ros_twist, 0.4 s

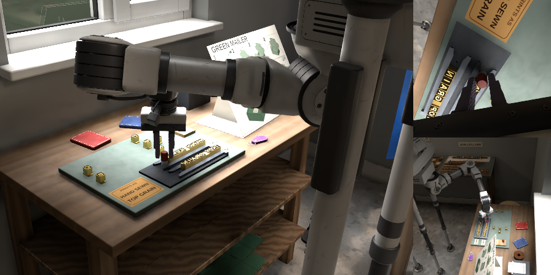R 666 -25 61, 0 0 -100, 71 71 0, 23. Base. Camera -117 678 618, 60 -67 -44, -73 -68 3

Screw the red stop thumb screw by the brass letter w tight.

twist: {linear: {x: 0.000, y: 0.000, z: 0.000}, angular: {x: 0.00, y: 0.00, z: 1.75}}
gripper: {position: 0.023}
cmd_vel: {linear: {x: 0.000, y: 0.000}, angular: {z: 0.000}}
